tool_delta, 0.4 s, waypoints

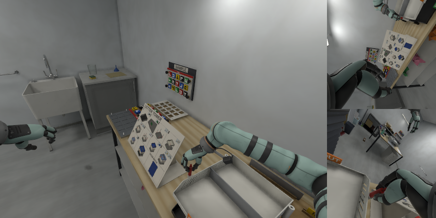R 112 484 404, -2 100 2, -100 -2 0, 7, tips 10 27 105, 17 47 105, 3 47 106. L -356 299 336, -28 84 47, -74 12 -67, 28, tips 12 -19 105, 18 -60 106, 3 -60 105. Base. Head -26 26. Camera 697, 1 47 88, 100 -1 0

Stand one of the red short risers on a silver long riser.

R500500500500500500499t500501500i500501500m500499500 L500500500500500500501t500499500i500499500m500500500 B500500500
